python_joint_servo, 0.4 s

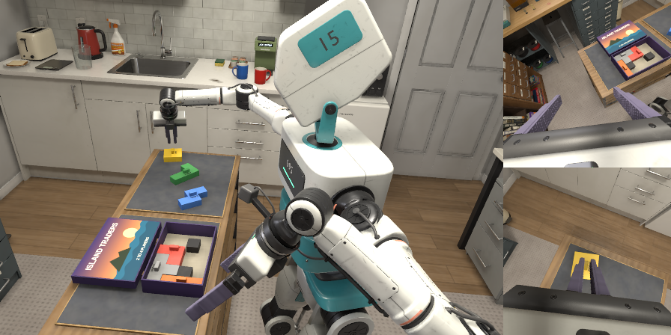R joints 96 73 -101 66 -112 84 87, 447 -703 98, -2 -43 -90, -100 4 0, 14. L joints 57 94 -18 131 -74 83 8, 386 313 301, 54 -24 -81, -55 -83 -13, 128. Torso joints 379. Base. Camera 441 796 854, -20 -83 -51, -98 20 5
right.servo_j([1.683, 1.280, -1.770, 1.156, -1.953, 1.471, 1.517])
right.gripper.move(0.014)
left.servo_j([0.990, 1.633, -0.317, 2.286, -1.291, 1.443, 0.133])
left.gripper.move(0.128)
torso.move(0.379)
base.move(0.000, 0.000, 0.000)

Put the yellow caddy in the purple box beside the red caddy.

right.servo_j([1.673, 1.285, -1.771, 1.163, -1.954, 1.456, 1.528])
